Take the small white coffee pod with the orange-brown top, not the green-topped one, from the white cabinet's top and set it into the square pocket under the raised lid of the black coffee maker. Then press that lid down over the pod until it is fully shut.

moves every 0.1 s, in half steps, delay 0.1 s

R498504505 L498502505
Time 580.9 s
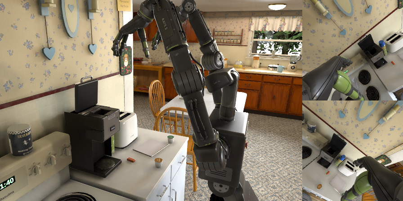C517 R516520546499600501409499541096t515488623i521606624m504606625r487607622l472604602e576536551 L481521473500600501591501459096t515512623i521394624m504394625r487393622l472396602e527538438

Lm500502500
L497500504i498500500m500519499r500511501l500502501
Li496500500m500544485r500542494l502524507
R499504503 Li495500500m502555462r502563467l506554496
Lm502541456r503551448l507561468
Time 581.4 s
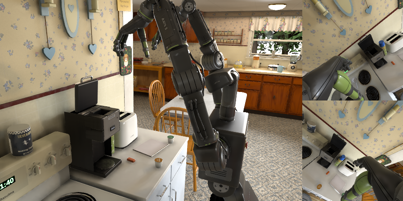C517 R516520546499600501409499541096t515488623i521606624m504606625r487607622l472604602e576536552 L481521473499600501591501459086t515512623i518395624m504428617r487422620l473411608e527538438

Li498500500m502518469l505539455
Ll501511465
Lm500501494l500499484
Lt500499500i500501500m500500495r500499495l500499494
L501516511500504500500t500488501i500511501l501500497
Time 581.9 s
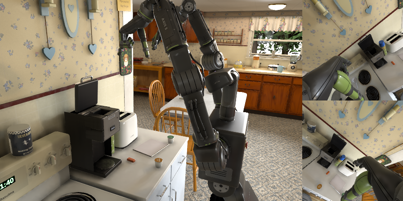C517 R516520546499600501409499541096t515488623i521606624m504606625r487607622l472604602e576536551 L481521473499600501591501459071t515512623i516395624m506457577r490460570l478461562e527538438

L506538524500510500500t500486501i500512501
L511562533500514500500t500492501r500500499
L514580542499516498500t500497500
L517590548499516498500t500492501i500509501m500500499r500500499l500500499
L519594551499516498500t500499500i500503500m501500500e466540441
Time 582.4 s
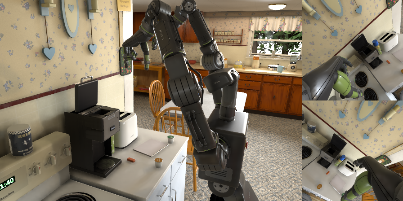C517 R516520545499600501409499541096t515488623i521606624m504606625r487607622l472604602e576536551 L484535480500600501586501449053t515500624i516407625m506456574r490460566l479461560e523542424

L519592551500516500500t500499500i499500500m500500501e456544453
L516592550500516500500m500500501e457542462
L516592550499516498500e455542472
L517590548499516498500
L519590547500516500500
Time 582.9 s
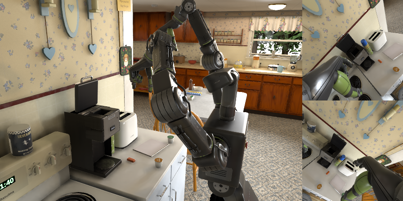C517 R516520546499600501409499541096t515488623i521606624m504606625r487607622l472604602e576536552 L490560493500600500577500436049t515497625i515409625m506456575r490460566l479461559e512552416

R500504504 L519590547500516500500
L520592549499516498500
L518592549501516497500e480522493
L515592549502516499500e484520495
L517592548500516500500
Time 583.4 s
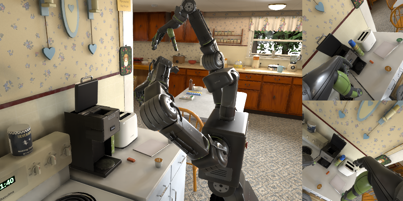C517 R516520546499600501409499541096t515488623i521606624m504606625r487607622l472604602e576536552 L495584505500600500567500426049t515497625i515409625m506456575r490460566l479461559e504558417

L519590547500516500500
L519590547500516500500
L516592546500516500500e478514519
L516594546500516500500e478514523
L518594545500514500500e475518530
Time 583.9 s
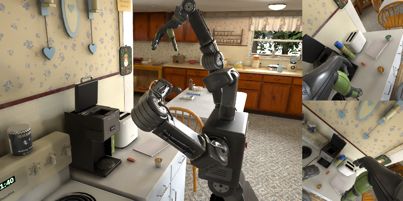C517 R516520546499600501409499541096t515488623i521606624m504606625r487607622l472604602e576536552 L500609517500600500555500416049t515497625i515409625m506456575r490460566l479461559e497562424

L518592545501514497500e474520535
L518592545502516499500e474522539
L517594543500516500500e474526544
L517594543500516500500e474532548
L517592543500516500500e473536551
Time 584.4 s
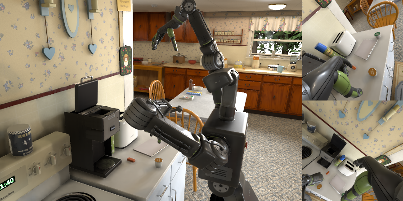C517 R516520546499600501409499541096t515488623i521606624m504606625r487607622l472604602e576536551 L506634529500600499542499409049t515497625i515409625m506456575r490460566l479461559e489567438

L516592541500514500500e474540553
L513590541500510500500e477546554
L513580536502506499500e482546546
L511562528
L507538517
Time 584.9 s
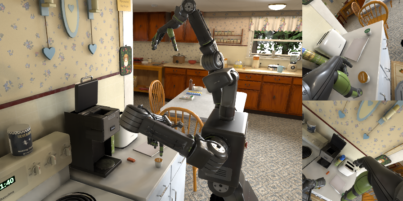C517 R516520546499600501409499541096t515488623i521606624m504606625r487607622l472604602e576536551 L510657539501600499532499405049t515497625i515409625m506456575r490460566l479461559e483579455

L502516508
hold
hold
hold
hold
L496504505
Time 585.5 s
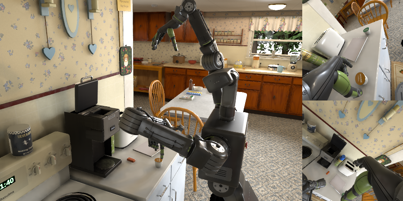C517 R516520546499600501409499541096t515488623i521606624m504606625r487607622l472604602e576536551 L511660540501600500533500405049t515497625i515409625m506456575r490460566l479461559e482582459

L495506507
hold
hold
hold
L497520504t500496500i501505500
L497536504499500503500
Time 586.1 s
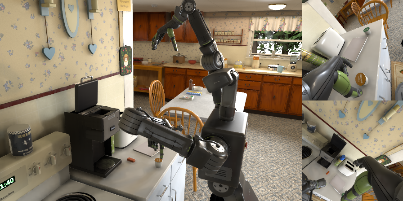C517 R516520546499600501409499541096t515488623i521606624m504606625r487607622l472604602e576536551 L510661541501600500533500405049t515497625i515409625m506456575r490460566l479461559e482583459

L497542504t500496500i500504500
L498540505t500496500i500504500m500500499
L498532505t500490500i500511500m500500497r500500498l500499498
L497524504t500498500i500503500m500500499r500500501l500500501
Lt500502500i500497500m500500501r500500501l500500501
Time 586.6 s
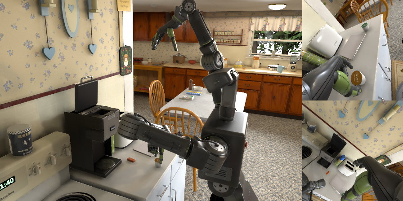C517 R516520546499600501409499541096t515488623i521606624m504606625r487607622l472604602e576536551 L510670541499600500532500405038t515490625i515418625m506456574r490460565l479461559e480590462

L499506503
L499502503i500496500
hold
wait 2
Lt500496500i500505500
hold
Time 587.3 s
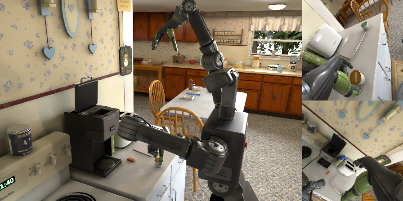C517 R516520546499600501409499541096t515488623i521606624m504606625r487607622l472604602e576536551 L510671541499600500533500405041t515492625i515414625m506456574r490460566l479461560e479591462

Lt500496500i500505500
Lt500497500i500505500
Lt500497500i500505500
Lt500497500i500505500
Lt500496500i500505500
